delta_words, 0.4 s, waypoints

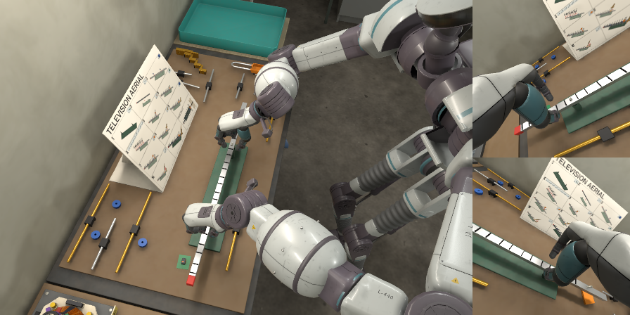R 30 994 787, -1 100 0, -97 0 24, 14, tips 22 34 152, 23 83 154, 9 55 81. L -48 1008 479, 0 100 0, 97 -1 -23, 15, tips 24 -34 153, 23 -82 154, 9 -56 80. Base. Camera 1119, 4 80 59, 100 -5 0

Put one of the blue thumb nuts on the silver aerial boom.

R right 4 up 46 near 35 cw 2 open 18t500487501i499511501m500499512 L left 23 up 10 near 19 ccw 7 open 6t498505501i500496500m500501510 B500500500
